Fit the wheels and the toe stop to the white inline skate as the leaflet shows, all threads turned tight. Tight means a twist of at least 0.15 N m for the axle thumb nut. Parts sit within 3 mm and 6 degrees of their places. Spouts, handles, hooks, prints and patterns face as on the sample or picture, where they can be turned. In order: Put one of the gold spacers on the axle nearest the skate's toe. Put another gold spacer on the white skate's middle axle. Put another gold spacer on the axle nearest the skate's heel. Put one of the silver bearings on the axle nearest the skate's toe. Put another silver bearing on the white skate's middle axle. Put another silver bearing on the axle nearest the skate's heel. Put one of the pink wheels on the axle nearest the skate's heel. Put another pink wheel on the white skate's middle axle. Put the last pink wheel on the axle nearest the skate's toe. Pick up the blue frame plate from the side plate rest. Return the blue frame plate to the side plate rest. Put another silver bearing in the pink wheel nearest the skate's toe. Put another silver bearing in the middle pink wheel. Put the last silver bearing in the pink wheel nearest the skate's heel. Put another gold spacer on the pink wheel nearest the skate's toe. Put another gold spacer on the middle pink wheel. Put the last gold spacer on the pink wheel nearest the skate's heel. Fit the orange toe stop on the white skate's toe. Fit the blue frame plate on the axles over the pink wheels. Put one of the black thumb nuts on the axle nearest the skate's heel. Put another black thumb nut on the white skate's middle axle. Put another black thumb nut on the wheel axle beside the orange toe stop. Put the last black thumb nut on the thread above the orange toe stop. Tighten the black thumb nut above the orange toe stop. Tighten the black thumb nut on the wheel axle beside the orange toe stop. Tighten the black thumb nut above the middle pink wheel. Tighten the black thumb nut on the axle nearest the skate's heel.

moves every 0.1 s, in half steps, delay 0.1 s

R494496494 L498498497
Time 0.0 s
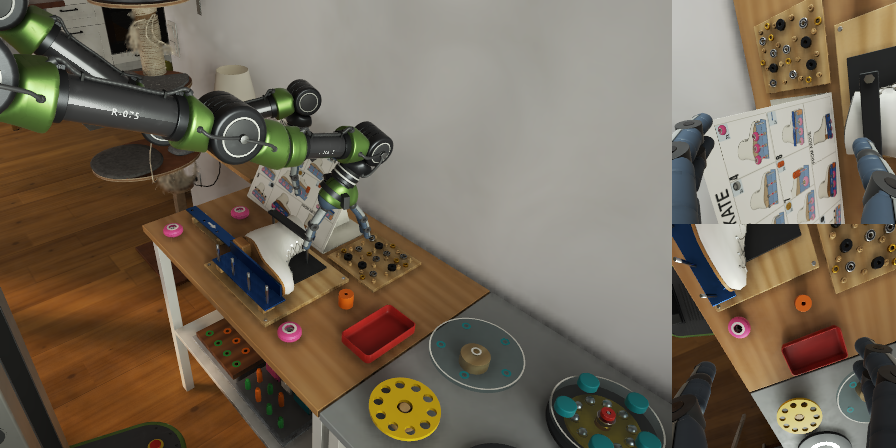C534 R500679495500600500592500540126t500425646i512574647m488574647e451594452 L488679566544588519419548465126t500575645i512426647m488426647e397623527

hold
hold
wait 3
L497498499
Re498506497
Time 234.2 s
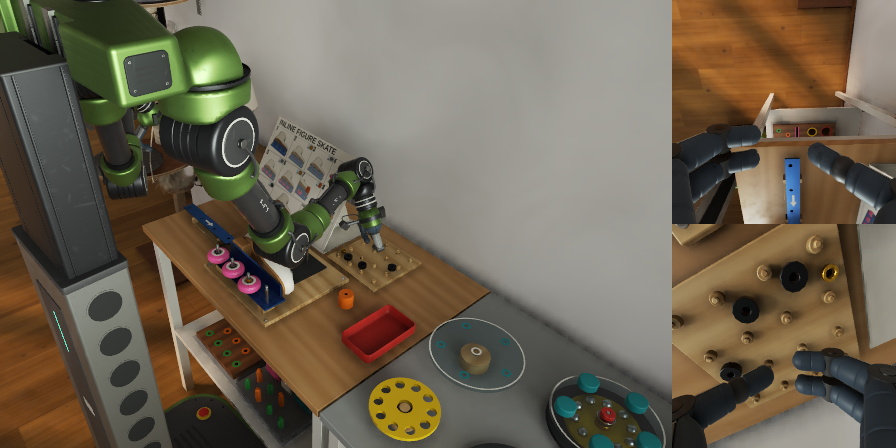C534 R527728555515597519458489590016t500483629i512516630m488516631e469675485 L352698641500600499583500555039t500528629i512473631m488473631e358681557

R462498512471376502500
R462498512477376505500
R464498511485376507500
R464498511491374508500
R463500509497374507500
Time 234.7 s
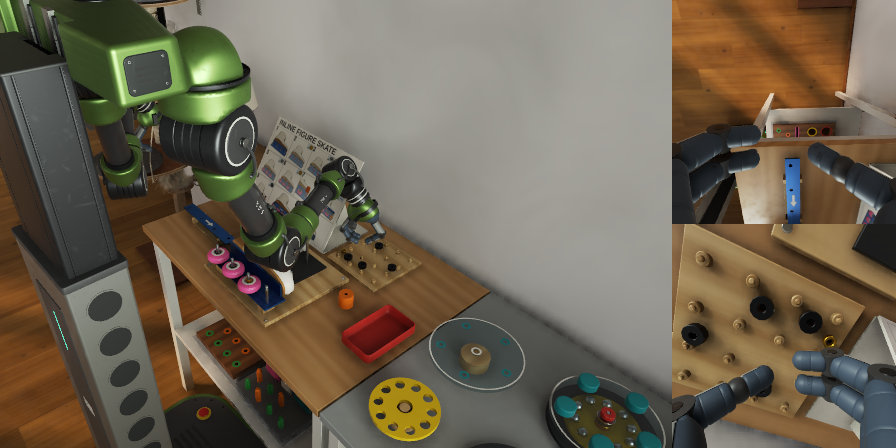C534 R518728558501600504402500519016t500483629i512516630m488516631e463679480 L352698641500600499583500555039t500528629i512473631m488473631e358681557

R463500509500374504500
R464506511503378501500
R467514511506384499500
R474528507505408497500
R482538504505434497500
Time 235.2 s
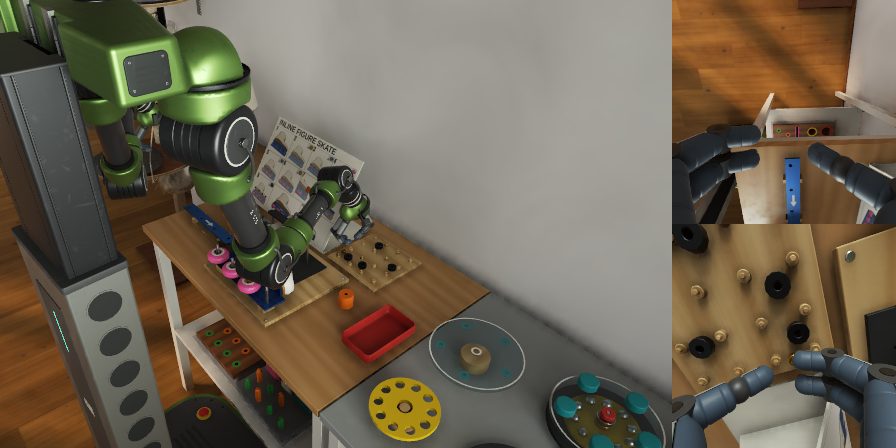C534 R511730561496600502421498439016t500483629i512516630m488516631e460683471 L352698641500600499583500555039t500528629i512473631m488473631e358681557

R489530502503462498500
hold
hold
hold
R501500497
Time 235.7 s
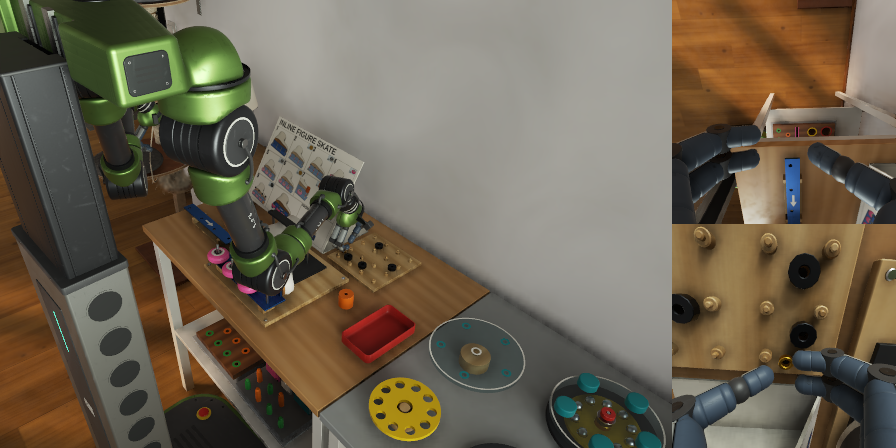C534 R509734562497600503436500423016t500483629i512516630m488516631e460683470 L352698641500600499583500555039t500528629i512473631m488473631e358681557

R501500497
R498504501500498500500
R491508508500492500500
R488516510500490500500
R488524510499490498500
R492528505
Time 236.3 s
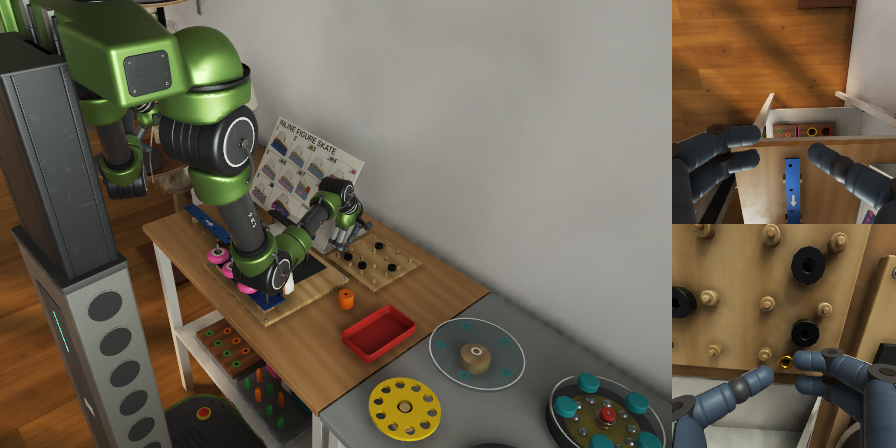C534 R508736563496600503439500421016t500483629i512516630m488516631e460683470 L352698641500600499583500555039t500528629i512473631m488473631e358681557

R495528503500496500500
R497522499
hold
hold
hold
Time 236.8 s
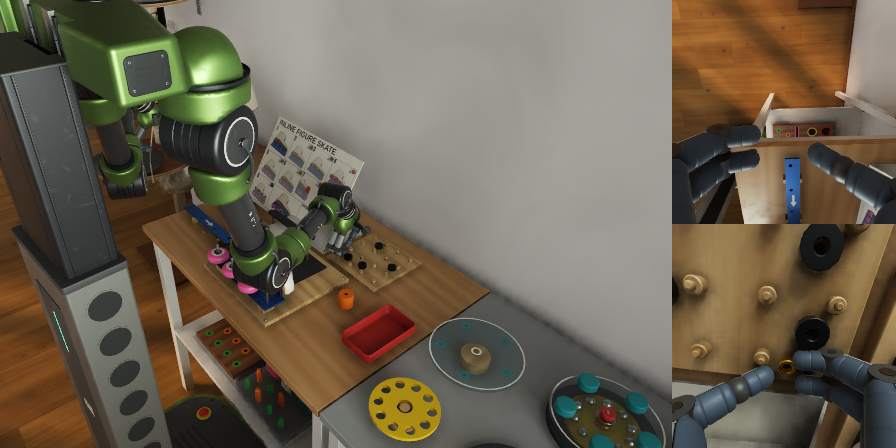C534 R507741564497600502441500419016t500483629i512515630m488516631e460683471 L352698641500600499583500555039t500528629i512473631m488473631e358681557

Rt500504500i500496500m500496500
Rt500505500m500495500
Ri500496500m500495500
Rt500505500i500496500m500495500
Rt500505500i500496500m500495500
Rt500499500i500500501m500495500
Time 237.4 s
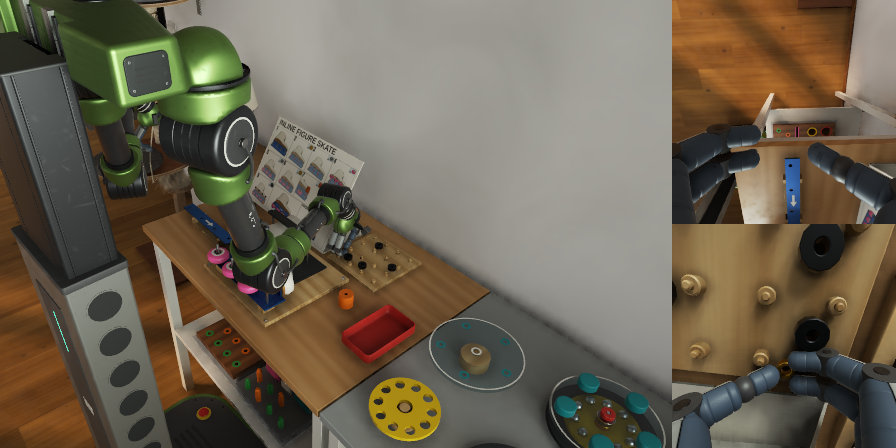C534 R507741564497600502441500419006t500488629i512512630m488511631e460683471 L352698641500600499583500555039t500528629i512473631m488473631e358681557

Rt500500499i500499499m500499499
Rt500503498i500498498m500499498
hold
Rt500503499i500498499
hold
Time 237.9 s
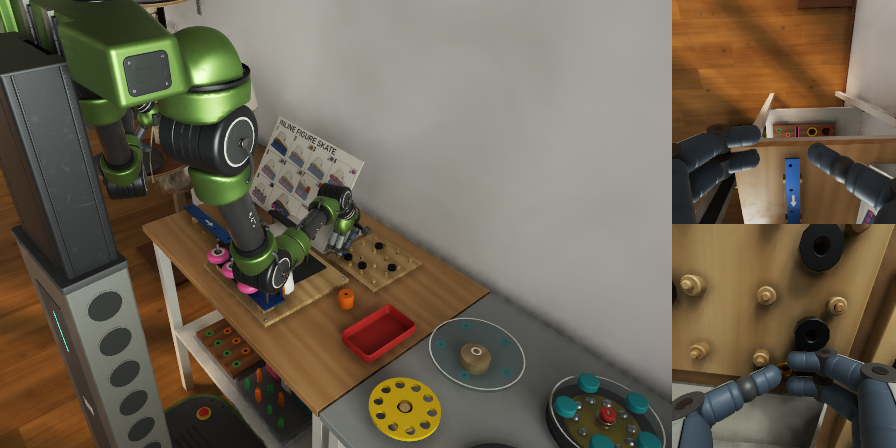C534 R507741564497600502441500419003t500489629i512511630m488509630e460683471 L352698641500600499583500555039t500528629i512473631m488473631e358681557

Ri500497499m500500501
Rt500502499
hold
R501502497i500496498
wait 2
R501494497
R501486497
R499476498
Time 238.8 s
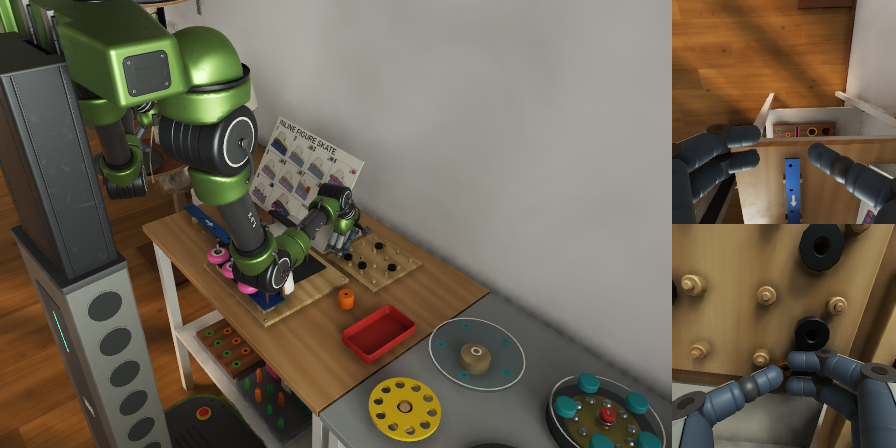C534 R507741564497600502441500419002t500490628i512511631m488508630e460683471 L352698641500600499583500555039t500528629i512473631m488473631e358681557

R500470500i500499500m500499499
R499476498
hold
hold
R501496497m500499500
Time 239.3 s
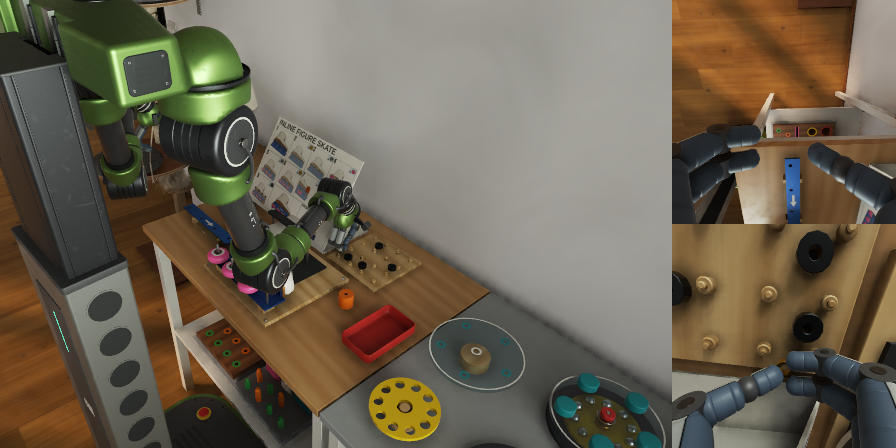C534 R507737564497600502441500419002t500491628i512510631m488508630e460683471 L352698641500600499583500555039t500528629i512473631m488473631e358681557

hold
hold
R506482491500508500500
R514468484498522501500
R523460481497548499500
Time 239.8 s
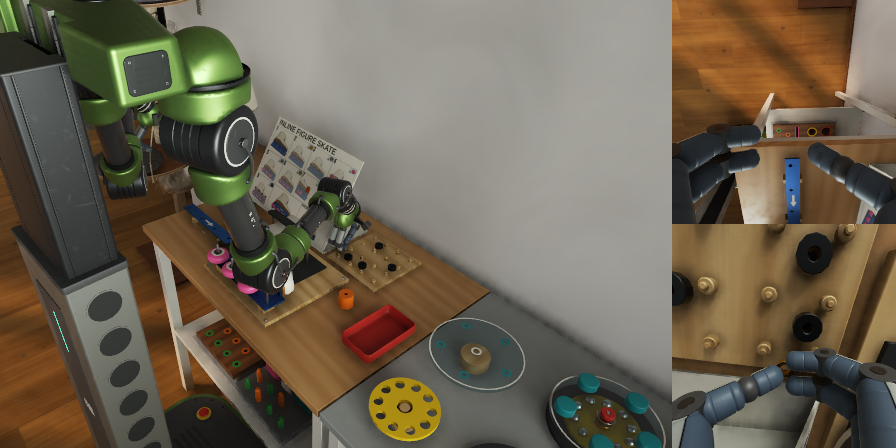C534 R507736563497600502441500420002t500491628i512510631m488508630e460683471 L352698641500600499583500555039t500528629i512473631m488473631e358681557

R530460481496574498500
R536466482495596496500
R540472484494610494500t500502499
R540480484497618495500i500498499
R540488484500622496500
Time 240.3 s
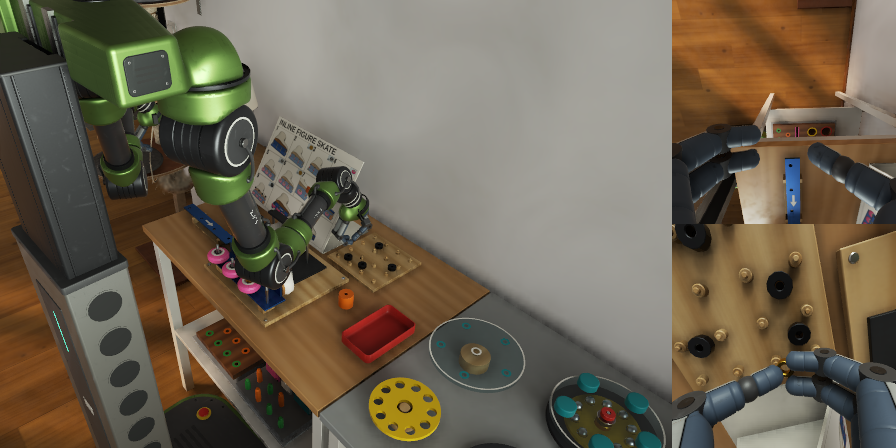C534 R514729560498600500406498465001t500491628i512510631m488508630e462681477 L352698641500600499583500555039t500528629i512473631m488473631e358681557

R538492486503622493500t500503499
R537496484509622492500
R537496484515622490500m500499500
R536498482522622491500i500497498
R538498481531622493500
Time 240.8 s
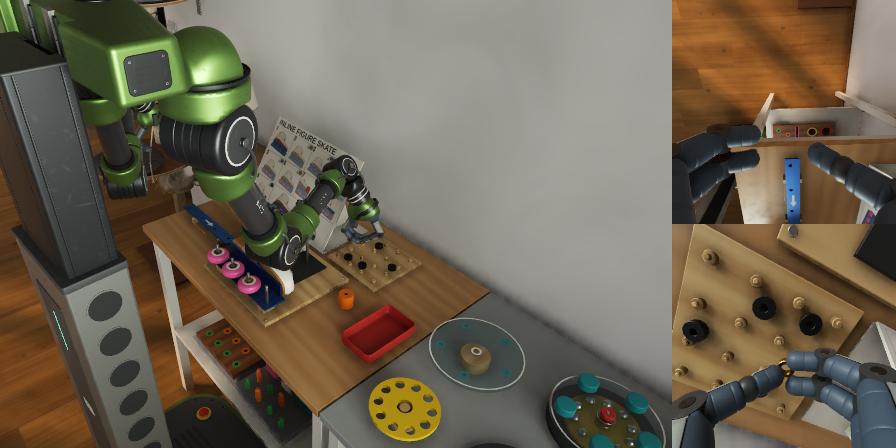C534 R521728557504600505411501546001t500491629i512511631m488508630e466676485 L352698641500600499583500555039t500528629i512473631m488473631e358681557

R537498479539620494500i500496498m500499499
R537498479545620496500
R534498479549618500500
R534498479552616503500t500502499i500497499m500500501
R531498478555614508500
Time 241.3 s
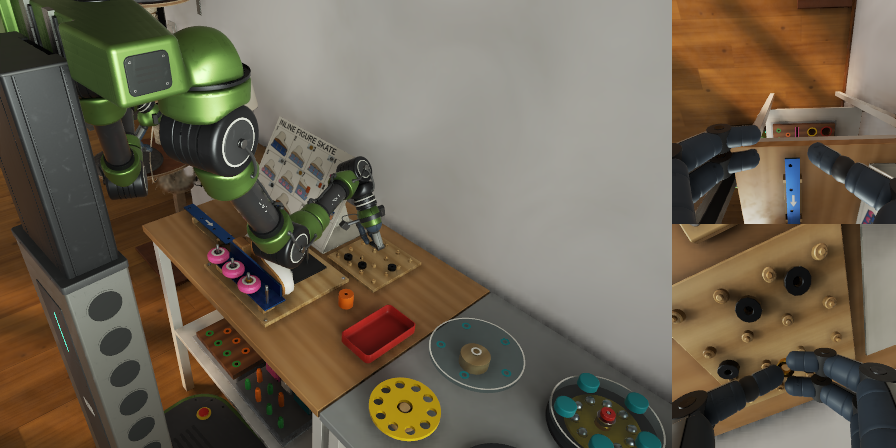C534 R528728555517596522466484593001t500491629i512511631m488507630e469676484 L352698641500600499583500555039t500528629i512473631m488473631e358681557

R529496479552614515500
R525494480550612520500
R523490481546610528500
R521488480540610534500i500497498m500499499
R518486479536610539500t500503498
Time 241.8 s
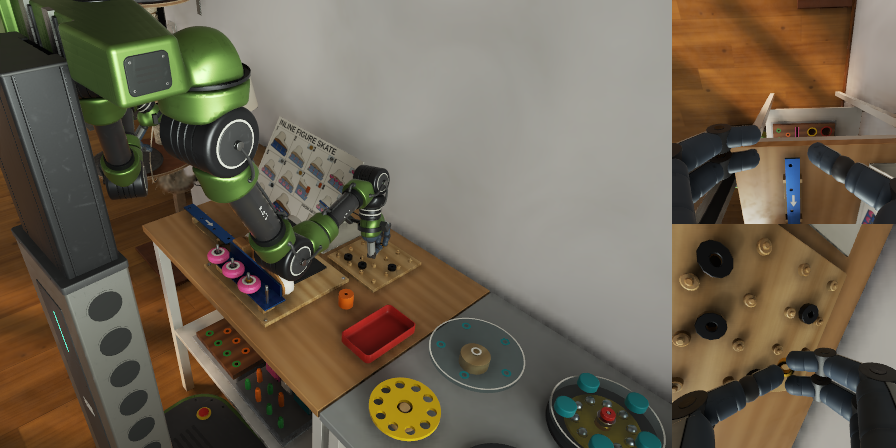C534 R534727551533587536548452573001t500491629i512511631m488508631e472679476 L352698641500600499583500555039t500528629i512473631m488473631e358681557

R514486482531610542500i500496498
R512480481529608546500
R509470480526606550500
R497438476526590541500m500499500
R479410471523570528500
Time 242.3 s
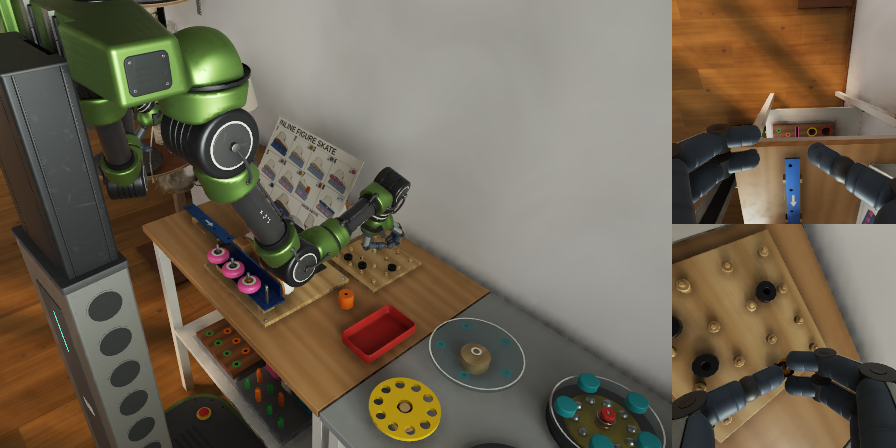C534 R537724548532590530591462515001t500491629i512511631m488507630e475679473 L352698641500600499583500555039t500528629i512473631m488473631e358681557

R439412451518552517500
R401436432512540511500
R372466420504536514500
R358484417497534518500
R353492420493532526500
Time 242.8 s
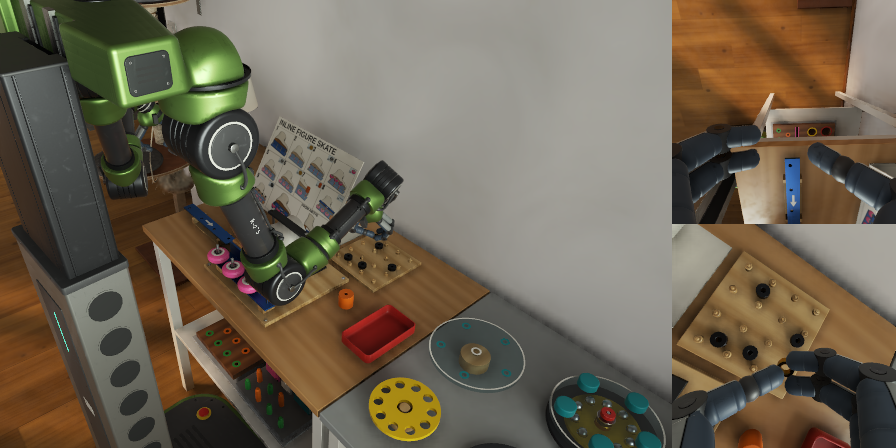C534 R525710539531591528594476474001t500491629i512511631m488507631e465684462 L352698641500600499583500555039t500528629i512473631m488473631e358681557

R350498426489532531500
R348498435485534533500
R343498442482536532500
R339498454480536529500
R336498464482536523500
